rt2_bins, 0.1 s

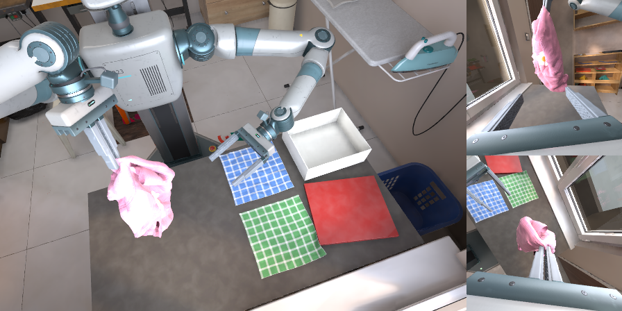R 553 -53 524, 34 0 -94, 79 -54 29, 5. L 505 195 269, 37 -91 -20, -92 -38 0, 111. Base. Camera 948 153 1048, -53 9 -85, 28 96 -7

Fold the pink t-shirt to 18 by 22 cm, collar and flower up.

0 129 127 129 132 128 116 248 128 126 126 128 128 130 42 128 128 128
